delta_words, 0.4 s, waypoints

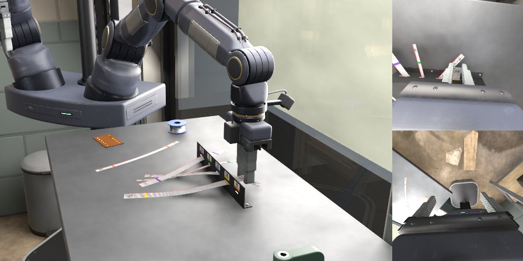R -481 189 1098, 0 100 0, -91 0 42, 110. L 101 414 872, 0 100 0, 35 0 -94, 19. Camera 1294, 0 34 94, 100 0 0

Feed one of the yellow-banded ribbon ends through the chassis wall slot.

R right 0 tipaway 0 L right 35 down 1 away 14 tipaway 0 close 6
